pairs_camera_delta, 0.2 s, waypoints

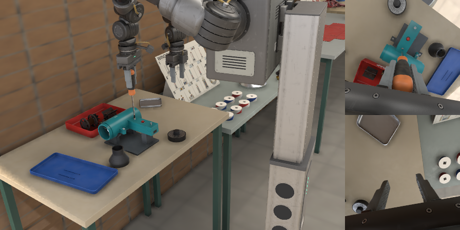R 24 -172 1803, 4 90 43, 60 -37 71, 56. L -157 -123 1497, 5 90 44, -34 43 -84, 29. Base. Camera 791, -4 -90 -44

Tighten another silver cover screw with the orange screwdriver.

R: position x=+0 y=+0 z=+0 | L: position x=+0 y=+2 z=+1 rotation rx=+0.0 ry=-0.4 rz=-0.2 grip=-29 | base forward=+0 left=+0 turn_left=+0.0
